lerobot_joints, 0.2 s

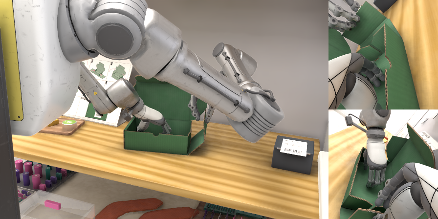R joints 26 50 -12 93 87 -81 -51, 618 -362 126, 3 8 -100, 31 95 9, 17, tips 14 24 135, 24 53 133, 5 60 134, -11 66 132. L joints 86 6 -125 74 17 -22 85, 618 -197 19, 25 7 -97, -40 92 -3, 67, tips 12 -9 134, 24 -95 135, 7 -90 135, -11 -93 132. Torso joints 830. Base. Camera -566 -444 540, 93 16 -31, 18 -98 3
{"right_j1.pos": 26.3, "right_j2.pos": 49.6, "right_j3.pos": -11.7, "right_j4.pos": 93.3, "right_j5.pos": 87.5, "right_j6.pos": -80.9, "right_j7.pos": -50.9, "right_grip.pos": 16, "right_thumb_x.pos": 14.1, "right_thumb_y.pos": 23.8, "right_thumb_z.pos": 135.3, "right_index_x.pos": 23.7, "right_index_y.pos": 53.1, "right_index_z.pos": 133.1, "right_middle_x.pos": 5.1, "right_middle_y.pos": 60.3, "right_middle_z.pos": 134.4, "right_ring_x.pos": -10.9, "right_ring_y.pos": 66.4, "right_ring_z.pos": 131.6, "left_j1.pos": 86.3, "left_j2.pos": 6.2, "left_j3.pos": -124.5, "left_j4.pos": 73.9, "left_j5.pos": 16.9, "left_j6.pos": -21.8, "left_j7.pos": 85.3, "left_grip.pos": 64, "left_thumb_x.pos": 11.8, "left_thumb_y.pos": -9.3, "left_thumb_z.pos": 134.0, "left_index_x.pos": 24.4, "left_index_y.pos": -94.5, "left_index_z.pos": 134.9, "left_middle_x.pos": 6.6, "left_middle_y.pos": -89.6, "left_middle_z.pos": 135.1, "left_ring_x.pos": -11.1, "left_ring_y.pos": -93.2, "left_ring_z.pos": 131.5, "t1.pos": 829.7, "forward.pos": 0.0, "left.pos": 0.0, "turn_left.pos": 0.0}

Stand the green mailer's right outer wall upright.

{"right_j1.pos": 27.5, "right_j2.pos": 51.2, "right_j3.pos": -10.5, "right_j4.pos": 93.4, "right_j5.pos": 89.4, "right_j6.pos": -82.6, "right_j7.pos": -50.0, "right_grip.pos": 16, "right_thumb_x.pos": 15.7, "right_thumb_y.pos": 35.2, "right_thumb_z.pos": 131.9, "right_index_x.pos": 24.7, "right_index_y.pos": 68.1, "right_index_z.pos": 135.1, "right_middle_x.pos": 6.1, "right_middle_y.pos": 69.3, "right_middle_z.pos": 135.4, "right_ring_x.pos": -10.9, "right_ring_y.pos": 72.0, "right_ring_z.pos": 131.6, "left_j1.pos": 85.6, "left_j2.pos": 5.1, "left_j3.pos": -125.6, "left_j4.pos": 72.4, "left_j5.pos": 18.0, "left_j6.pos": -21.3, "left_j7.pos": 85.1, "left_grip.pos": 49, "left_thumb_x.pos": 11.8, "left_thumb_y.pos": -19.3, "left_thumb_z.pos": 134.0, "left_index_x.pos": 24.4, "left_index_y.pos": -87.5, "left_index_z.pos": 135.9, "left_middle_x.pos": 6.6, "left_middle_y.pos": -89.1, "left_middle_z.pos": 135.1, "left_ring_x.pos": -11.1, "left_ring_y.pos": -93.1, "left_ring_z.pos": 131.5, "t1.pos": 828.8, "forward.pos": 0.0, "left.pos": -0.2, "turn_left.pos": 0.0}
